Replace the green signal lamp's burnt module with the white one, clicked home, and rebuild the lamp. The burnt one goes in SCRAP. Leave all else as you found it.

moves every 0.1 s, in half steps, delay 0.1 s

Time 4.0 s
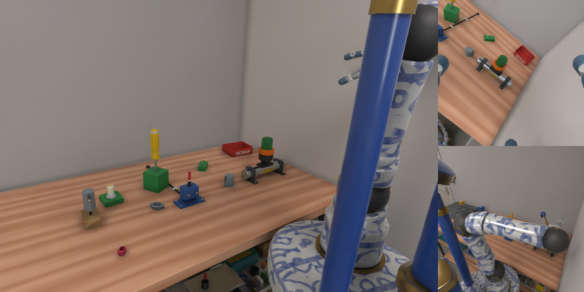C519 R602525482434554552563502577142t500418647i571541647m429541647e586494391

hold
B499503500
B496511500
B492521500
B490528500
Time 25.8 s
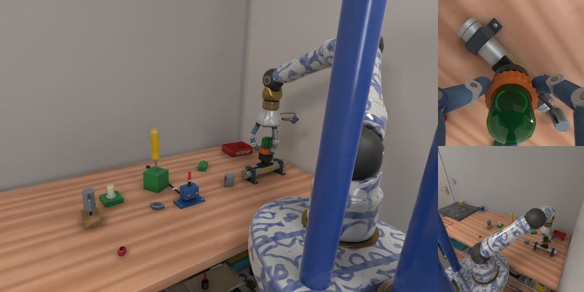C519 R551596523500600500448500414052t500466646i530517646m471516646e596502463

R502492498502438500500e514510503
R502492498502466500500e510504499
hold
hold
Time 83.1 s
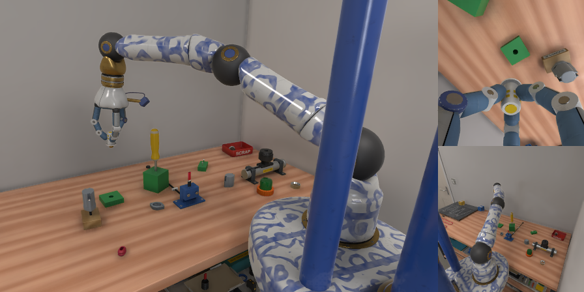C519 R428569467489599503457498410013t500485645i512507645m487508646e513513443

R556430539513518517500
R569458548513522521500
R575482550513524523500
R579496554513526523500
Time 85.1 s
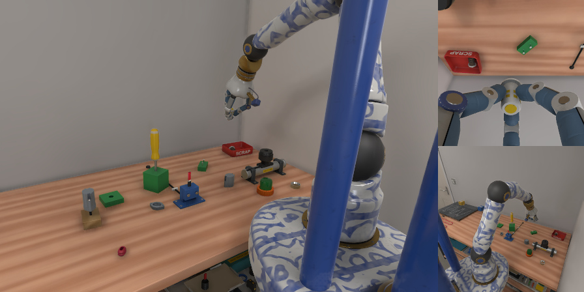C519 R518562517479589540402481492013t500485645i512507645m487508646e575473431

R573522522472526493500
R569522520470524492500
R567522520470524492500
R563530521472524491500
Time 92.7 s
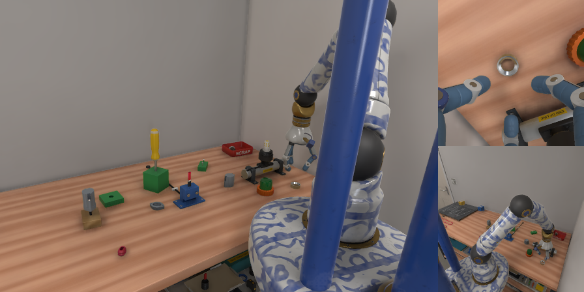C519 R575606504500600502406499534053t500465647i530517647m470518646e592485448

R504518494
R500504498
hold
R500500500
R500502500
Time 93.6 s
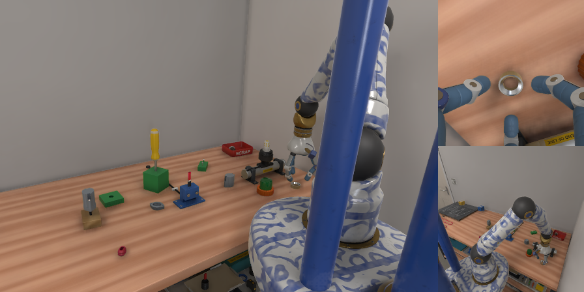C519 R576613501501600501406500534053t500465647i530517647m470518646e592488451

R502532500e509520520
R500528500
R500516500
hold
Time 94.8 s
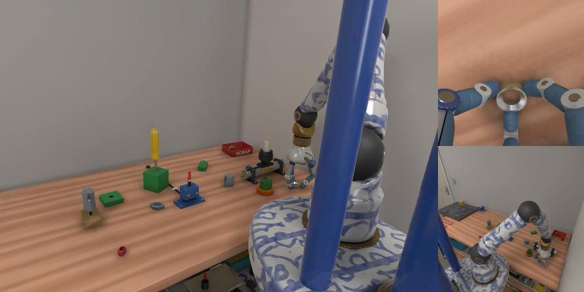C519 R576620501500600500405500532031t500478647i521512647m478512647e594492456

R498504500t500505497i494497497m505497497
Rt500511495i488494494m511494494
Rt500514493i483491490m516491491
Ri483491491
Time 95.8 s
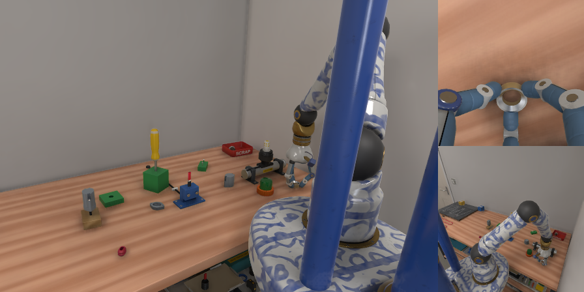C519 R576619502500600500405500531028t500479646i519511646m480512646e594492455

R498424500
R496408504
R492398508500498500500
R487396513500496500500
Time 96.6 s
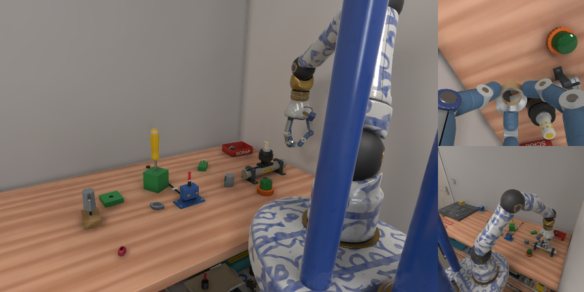C519 R569581507500600500403500525028t500479646i519511646m480512646e590478439

R427482562500480502500
R431506560500480500500
R439516549500482500500e485542559
R458522534500488500500
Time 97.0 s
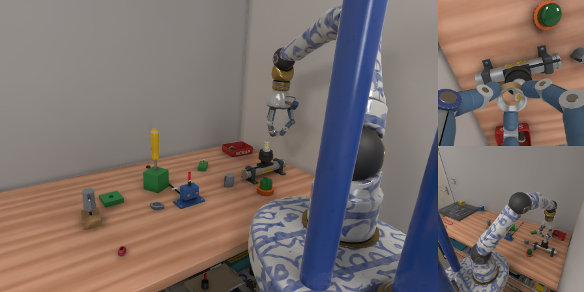C519 R555578519500600499401500511028t500479646i519511646m480512646e586484448

R477524519
R492516506502498502500
R498506502t500512495i484492492
hold
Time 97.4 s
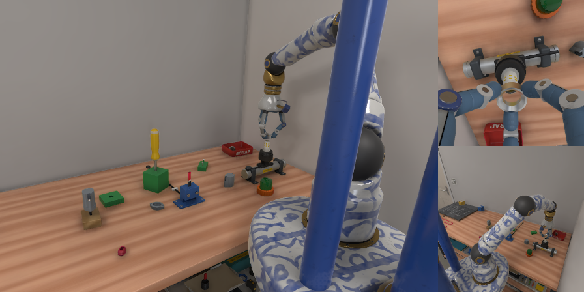C519 R551582523499600500400499507028t500479646i519511646m480512646e585489455

hold
R502508498502500498500
R504516496
R502522498
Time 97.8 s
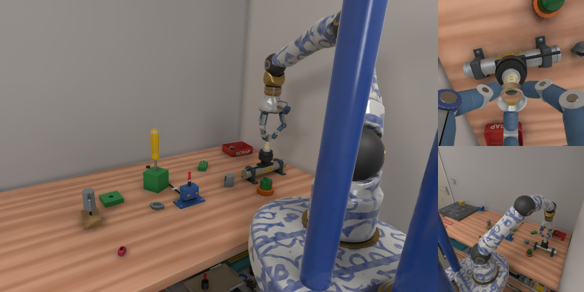C519 R551584523500600500400500507028t500479646i519511646m479512646e585489455

R502524500
R500530500
R500534500
R500532500
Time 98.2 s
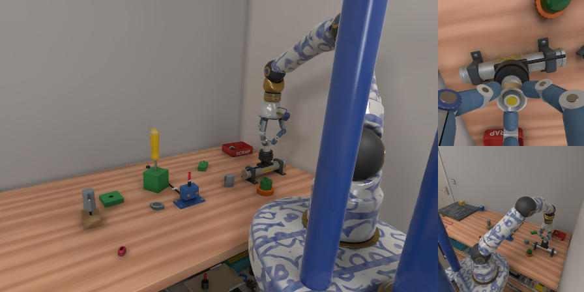C519 R551590523500600500400500507028t500479646i519511646m479512646e585491457

R500526500
R500516500
hold
hold
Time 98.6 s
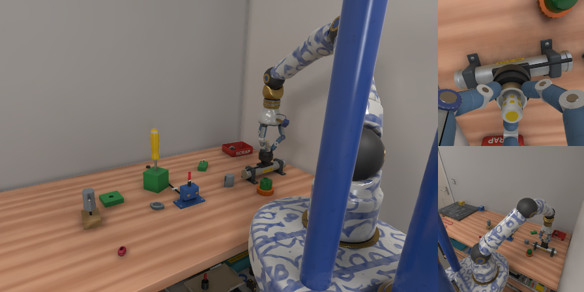C519 R551594523500600500400500507028t500479646i519511646m480512646e584493459

R500500500500498500500t500509496i488494494m512493494
R500500500500496500500t500503499i496498499m504498499
Rt500499500i501500500m500501500
R500498500t500499500i501500500m499501500
R500484500t500498500i501501500m499501500
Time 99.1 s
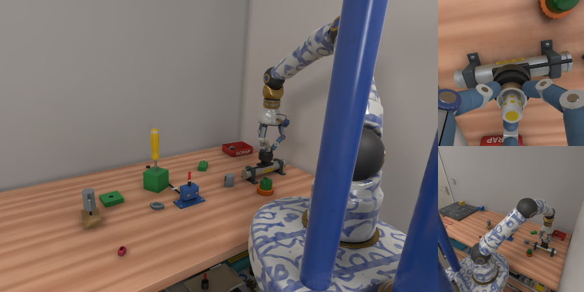C519 R551594523500600501400500505030t500478646i520512647m478512646e585493459

R500466500t500498500i502501500m498501500
R500448498t500494500i505503500m495502500
R500442498498498500500t500488500i509505500m491505500
R500450494498494500500t500485500i512507500m488507500
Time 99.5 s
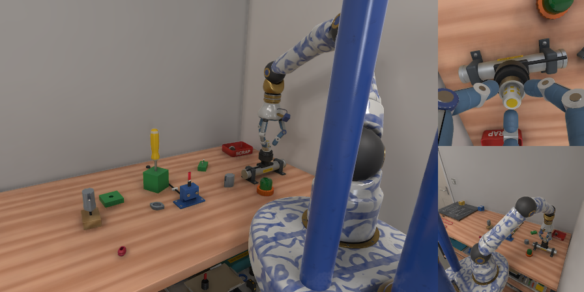C519 R551588523500600501400500505037t500475647i523513647m476514646e584490456

R499466486500488500500m492505500
R499484478500480498500
R496500468500474498500
R496514464500468500500
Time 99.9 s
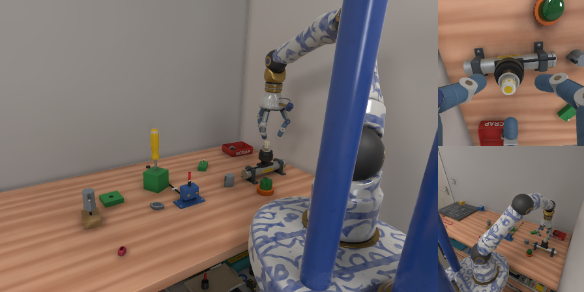C519 R551580520500600500400500496063t500460647i534520647m465520646e585487452

R496522458500464500500
R496526456500462500500e515494487
R496526454498462500500
R496526456498462500500
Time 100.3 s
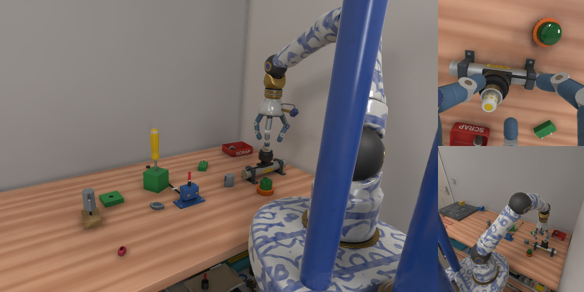C519 R550584511501600501404501471064t500460647i535520647m465520646e587484448

R496526456500460500500
R496528456500460500500
R496526456500462500500
R496526456500462498500
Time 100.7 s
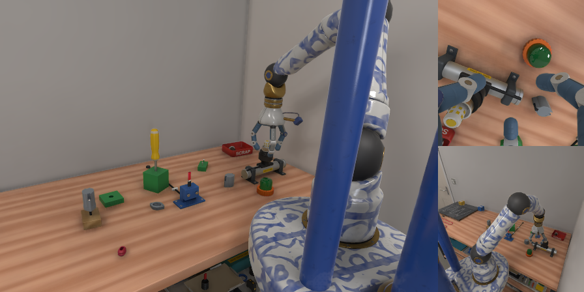C519 R549590502500600500417500445064t500460647i535520647m465520646e589483446

R496526456500464500500
R496528460498466500500
R498530468498470500500
R497532476500478500500
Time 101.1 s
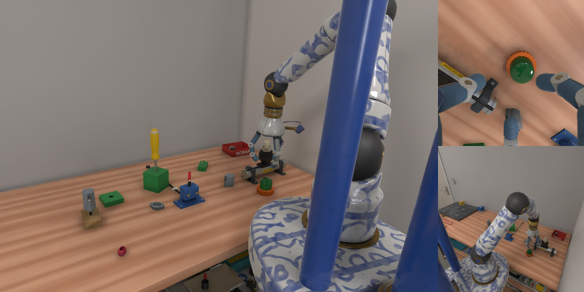C519 R548596493500600500434501425064t500460647i535520647m465520646e590482444

R497528486500488500500
R500516492
hold
R500500500500500500500
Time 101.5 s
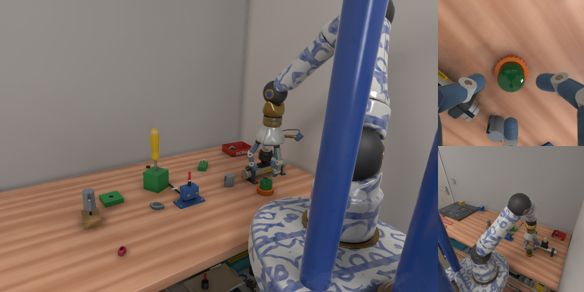C519 R548601489500600500443500418064t500460647i535520647m465520646e590484446

hold
R500502500
R502516500
R500530500
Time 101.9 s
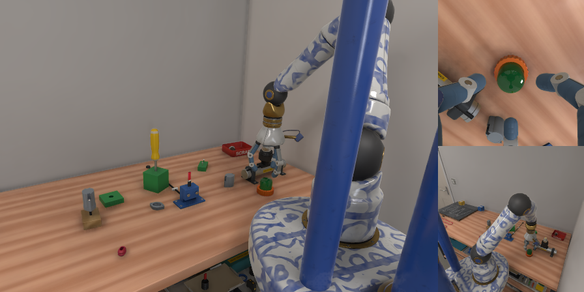C519 R548602489500600500443500418064t500460647i535520647m465520646e590484447

R498542502
R500548500
R500544500
R500534500
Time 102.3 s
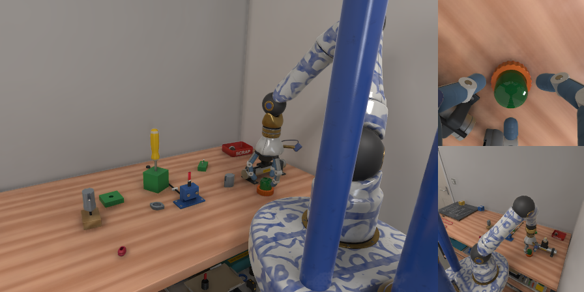C519 R548611489500600500443500418064t500460647i535520647m465520646e589488452

R500518500
hold
R500500500
hold
Rt500503500i498498500m502499500
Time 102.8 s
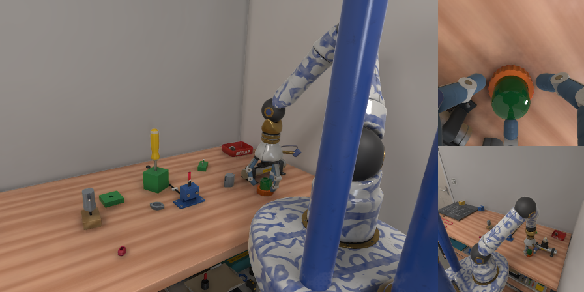C519 R548615489500600500443500418064t500460647i535520647m465520646e588490455

R500500500500498502500t500508500i493496500m507496500
R500500500500496502500t500512500i490494500m510494500
R502500498500496500500t500512500i489494500m510494500
Rt500512500i489494500m510494500
R500498500t500503499i496498499m504498499
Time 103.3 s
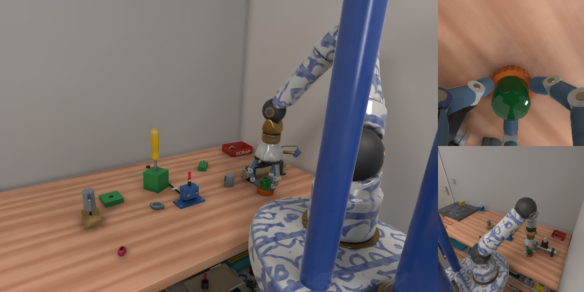C519 R548615489500600500445500417043t500472647i526515647m474515647e589490455

Rt500509496i488493494m512493494
Rt500516492i478487488m522488488
Rt500521490i474485485m526485485
Rm525486486
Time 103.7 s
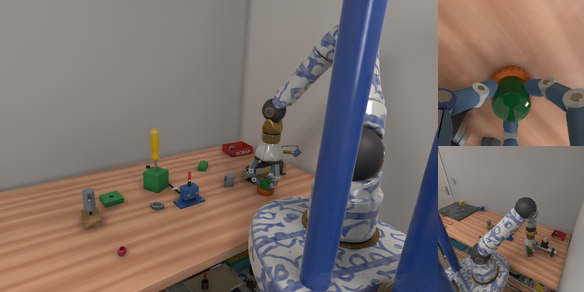C519 R548615489500600500445500417035t500475646i523513646m477513646e588490455

Rt500519491
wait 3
R500498500
R500484500
R500464500
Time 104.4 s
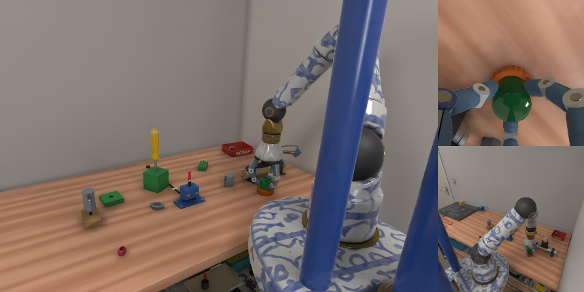C519 R548615489500600500445500417035t500476646i522513646m477513646e588490455

R500440500
R500422500e518468455
R502406504500498500500
R503396510
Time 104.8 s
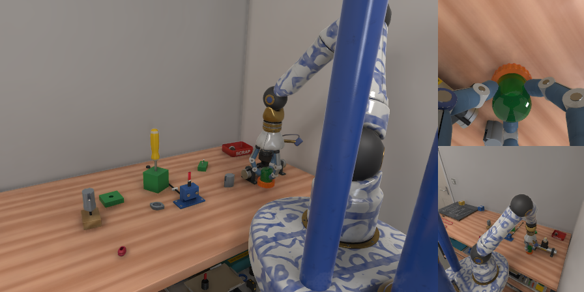C519 R548603489500600500445500416035t500476646i522513646m477513646e591484448

R503392520498494500500
R504394530498492500500
R505406548500486500500
R505420564500482500500
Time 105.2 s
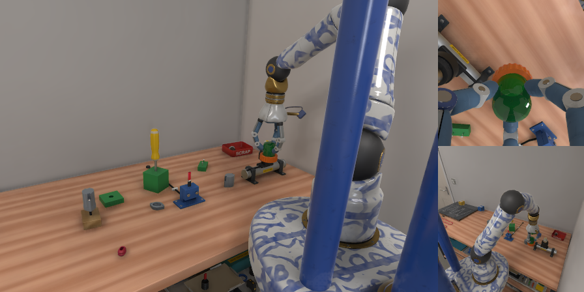C519 R548581493500600500448500414035t500476646i522513646m477513646e592478437

R507450586498476500500
R509482600500472500500
R509506596500472500500
R508518582502476500500
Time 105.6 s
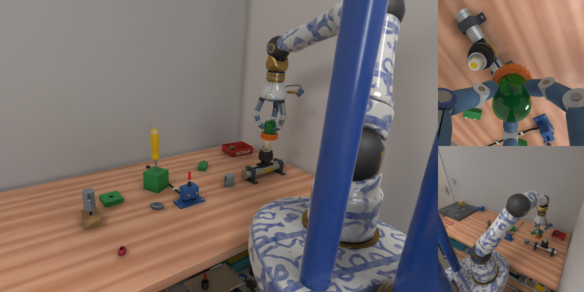C519 R550569510499600500463500407035t500476646i522513646m477513646e594484445

R505524556502484500500
R504528532
R503518514502498500500
hold
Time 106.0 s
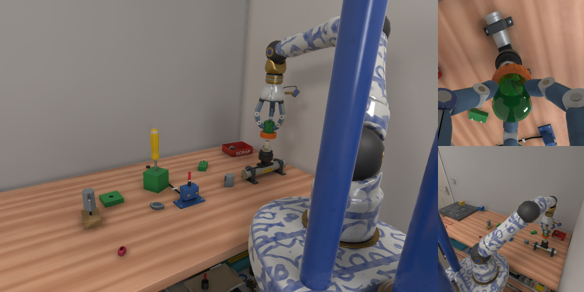C519 R551574522499600499475499403035t500476646i522513646m477513646e594493456

R500500500
hold
R500502500
R500514500500500498500
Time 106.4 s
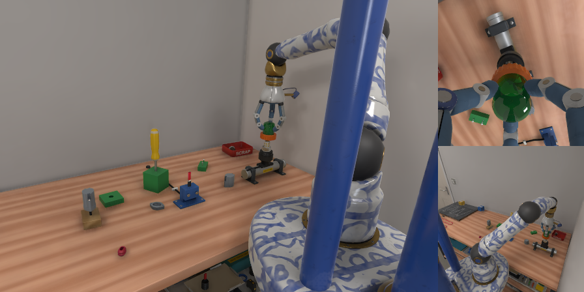C519 R551575523499600500475500403035t500476646i522513646m477513646e594493456

R500528502
R498538502
R500542500i474487485m526487486
R500538500
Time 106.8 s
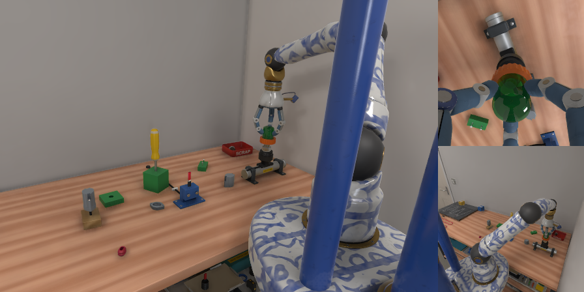C519 R551580523500600500475500403035t500476646i522513646m477513646e594495458

R500532500e507516512
R500528500
R500522500
R500512500
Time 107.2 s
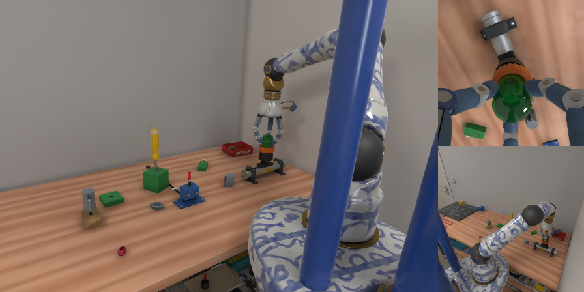C519 R551588523500600500475500403035t500476645i522513646m477513646e595498460

hold
hold
R500500500
Rt500514494i480489490m520490491
R500500500500496500500t500505498i493496497m507496497
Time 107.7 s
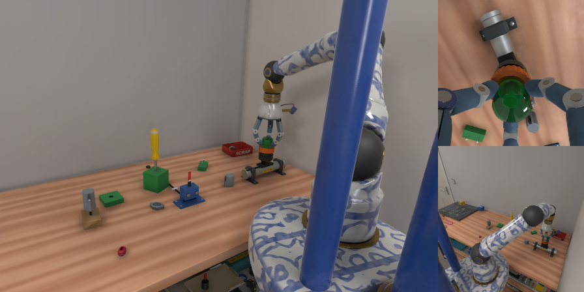C519 R551589523500600500475500403035t500476645i522513646m477513646e595498461

Rt500499500i501500500m499500500
Rt500499500i501501500m499501500
R500500500500498500500t500498500i501501500m499501500
Rt500498500i501501500m499501500
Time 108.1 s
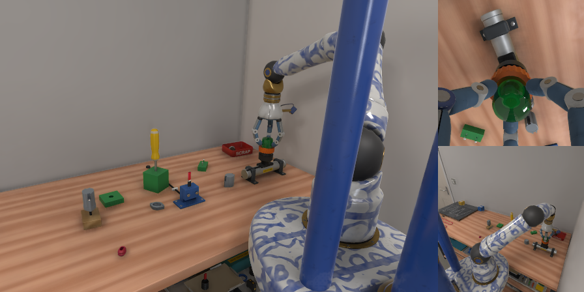C519 R551589523500600500477500403039t500474646i524514646m475514646e595498461

Rt500494500i505503500m496503500
Rt500488500i510506500m490506500
Rt500487500i511506500m489506500
hold
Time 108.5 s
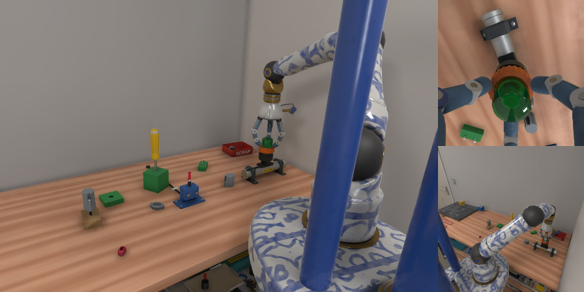C519 R551589523500600500478500402056t500464646i531518646m469518646e595499461

R500500500
R500510498500502500500t500498500i502501500
R500522498
R500526498500504500500
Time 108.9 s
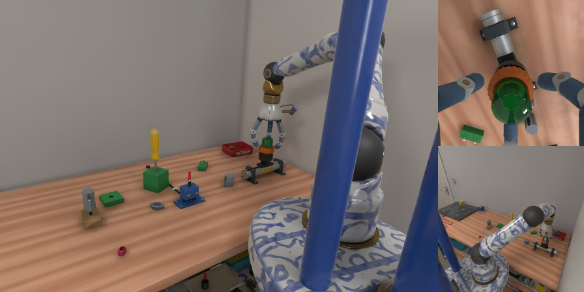C519 R551591523500600500477500403068t500458646i536521646m463521646e595499461

R500524500
R500514500
hold
hold
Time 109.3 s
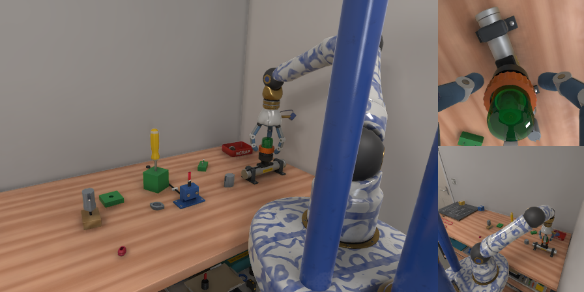C519 R551595523500600500476500403069t500458646i537521646m463521646e595500462

hold
R500500500500502500500t500505500i495497500m505498500
R500500500500504500500t500510500i490495500m509495500
R500498500500506500500t500508500i494496500m507496500
R500498500500508500500t500503500i495497499m505497499
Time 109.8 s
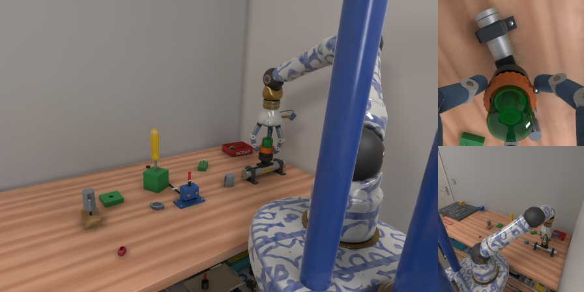C519 R551595523500600500474500404056t500464646i531518646m468518646e595500462

R500498500500520500500t500507498i490494497m511494497
R500500500500538502500t500513496i483491494m517489494
R500500500500568502500
R500498500500594500500
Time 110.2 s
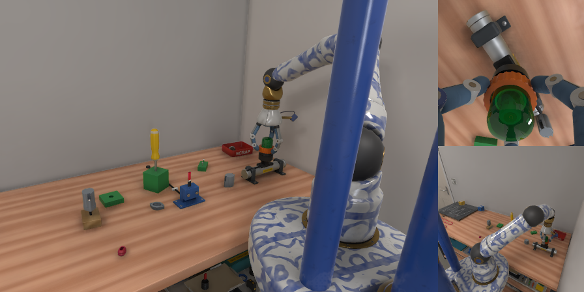C519 R551595523500600500454500411052t500465646i529516646m470518646e594499462

R500498500500606500500
R500498500500610502500
R500498500500608502500e478486493
R500500500498608502500
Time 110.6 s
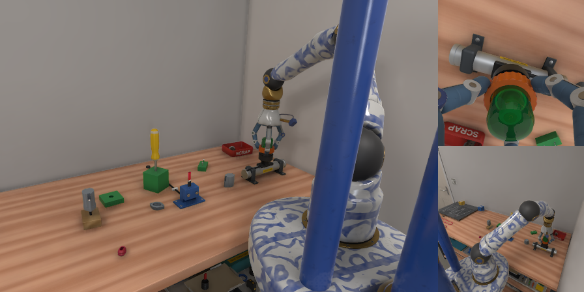C519 R551595523500600500405500469052t500466646i529516646m470518646e588495460

R502500500498608502500
R502498500500610500500
R500500500500610500500
R500500500500608502500
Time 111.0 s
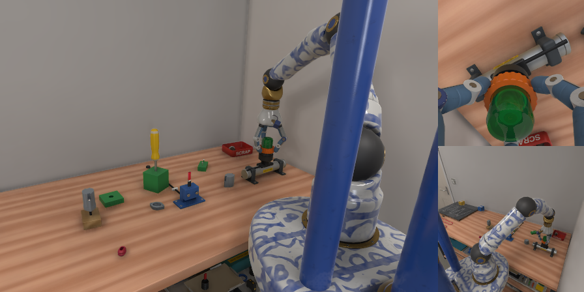C519 R551595523500600500412500547052t500466646i529517646m470518646e582493459

R502500500500608502500
R502500498498608502500
R502500498498608502500i483492494m515488494
R502500498500610502500e478494495
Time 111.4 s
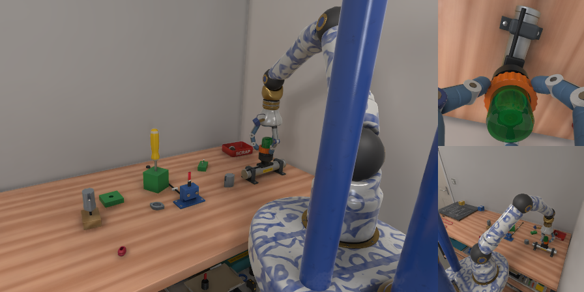C519 R551595523500600500471500596052t500466646i529517646m470518646e576491457

R500500498500610500500
R502500498498608500500
R502500498498608502500
R500500498500610502500
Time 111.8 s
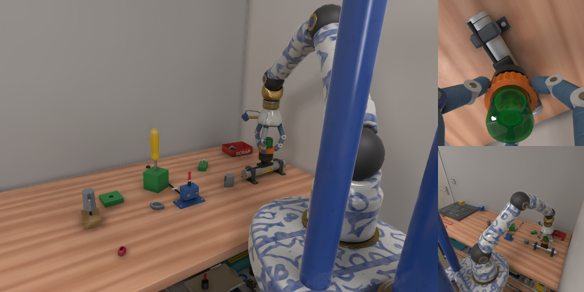C519 R551595523500600500549500587052t500466646i529517646m470517646e570490456

R500500498500608500500
R500500498500610500500
R500502498500608500500
R500502498500608502500e480500495
